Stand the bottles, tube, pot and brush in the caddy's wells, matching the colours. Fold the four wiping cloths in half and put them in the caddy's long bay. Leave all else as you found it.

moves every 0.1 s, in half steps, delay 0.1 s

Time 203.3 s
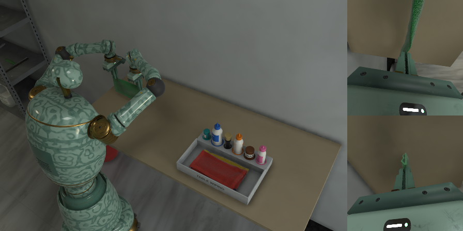C543 R426797621500600500440501420004e461744557 L387796651500600501440501420004e317756663

R468474456498498501500 L467476455
R469476458 L469476454498498501500
R469476458 L470476455
R469476458500498500500 L470476455499498498500
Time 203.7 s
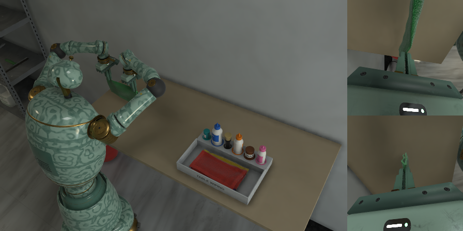C543 R420792612500600500440500420004e462741553 L380791641500600500440500420004e312750662

R472478461 L472478458
R475480466 L475480466498498501500
R481486474498498501500 L483484473
R487490482 L487490479
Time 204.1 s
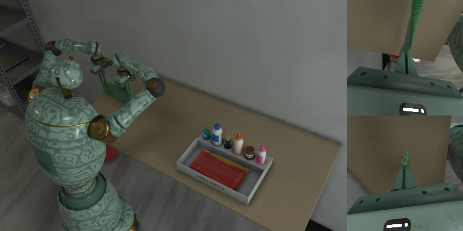C543 R414788604500600500441500419004e462739550 L374787633500600500441500419004e308745660

L493494490
R498496497
hold
L499500498
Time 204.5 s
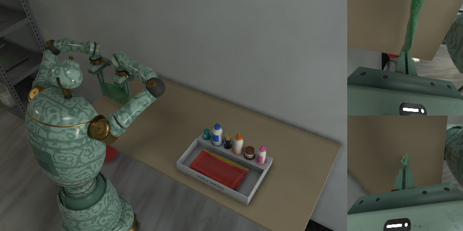C543 R414787603500600500441500419004e462738549 L374787632500600500441500419004e308744660

hold
hold
hold
hold
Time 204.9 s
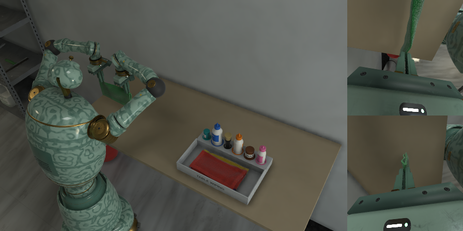C543 R414787603500600500441500419004e462738549 L373787632500600500441500419004e308744660

hold
hold
hold
hold
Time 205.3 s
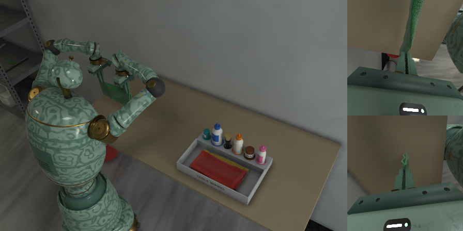C543 R414787603500600500441500419004e462738549 L373787632500600500441500419004e308744660

hold
hold
hold
hold
